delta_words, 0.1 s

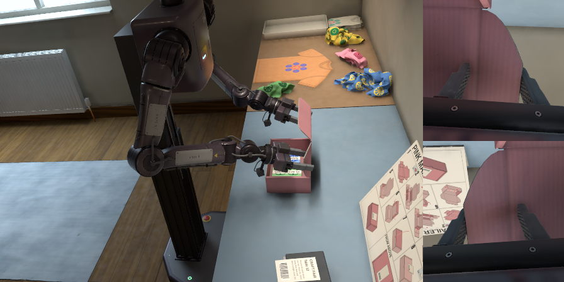R 194 859 1073, 94 35 0, 0 0 100, 66. L 247 860 1340, 87 34 -35, 38 0 93, 65. Base. Camera 1022, -9 56 82, 99 16 0

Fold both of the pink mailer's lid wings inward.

R left 10 away 13 cw 7 close 2 L left 14 near 8 ccw 7 close 2 B500500500
